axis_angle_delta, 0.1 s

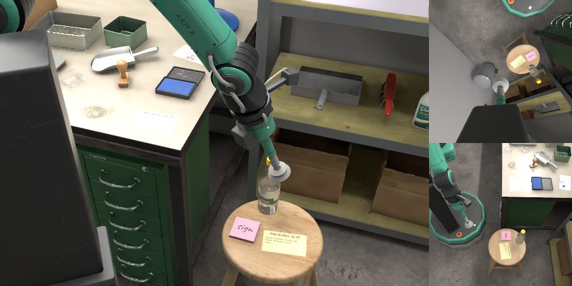R -21 -475 915, 2 -36 -93, 92 36 -12, 40. Camera -623 -161 1571, 72 -22 -66, -29 -96 0

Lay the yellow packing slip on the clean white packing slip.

position: 1.4 -0.8 -2.1; rotation: -0.30 0.57 0.77 9.8
